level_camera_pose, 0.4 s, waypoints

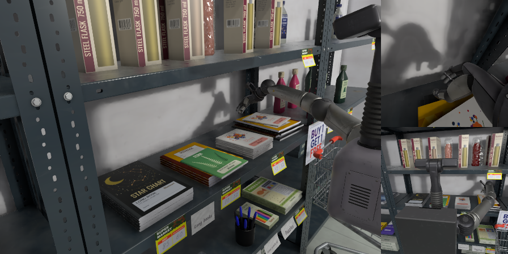R 235 379 1338, -63 78 -5, 0 7 100, 27, tips 13 20 104, 17 59 105, 3 59 105, -10 59 102. Base. Camera 459, -2 32 95, 100 5 0
R559595585437578495500507600027t500500500i500500500m500500500r500500500 B500500500

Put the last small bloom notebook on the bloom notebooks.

R564598579437578495500506600026i500499500
